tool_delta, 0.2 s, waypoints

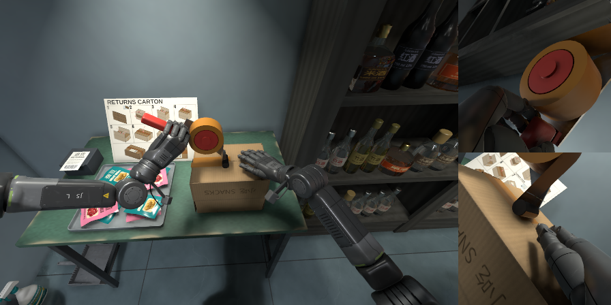R 95 549 441, -19 94 27, -55 -33 77, 28, tips 52 105 75, 27 143 97, 4 153 102, -18 145 98, -40 123 85. L -158 373 487, -3 1 100, -84 55 -3, 14, tips 24 -34 122, 24 -67 127, 5 -59 125, -12 -53 120, -27 -56 108. Base. Head 2 43. Camera 1467, 0 69 72, 100 0 0

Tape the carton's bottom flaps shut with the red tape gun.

R517468483504500501501t504499500i500501500m500500500r500500500 L502501500500500503486t488464481i496525490m501510495r500501499l500499500 B500500500 E501500
